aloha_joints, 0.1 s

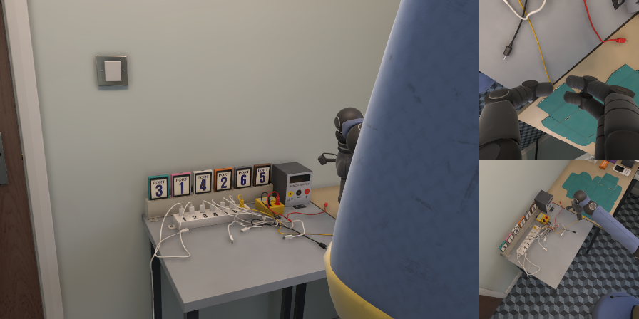R joints 8 15 28 95 4 -105 32, 619 -685 102, -1 -16 -99, 42 -90 14, 18, tips 0 -21 159, 15 20 160, -15 19 160. Torso joints 936. Base. Camera 48 349 602, 67 -67 -31, -70 -72 4
[0.138, 0.266, 0.488, 1.655, 0.072, -1.827, 0.551, 0.12, 0.000, -0.021, 0.159, 0.015, 0.020, 0.160, -0.015, 0.019, 0.160, 0.936, 0.000, 0.000, 0.000]

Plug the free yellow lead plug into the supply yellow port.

[0.164, 0.193, 0.690, 1.643, -0.049, -1.857, 0.198, 0.12, 0.000, -0.021, 0.159, 0.015, 0.020, 0.161, -0.015, 0.019, 0.160, 0.936, 0.000, 0.000, 0.000]
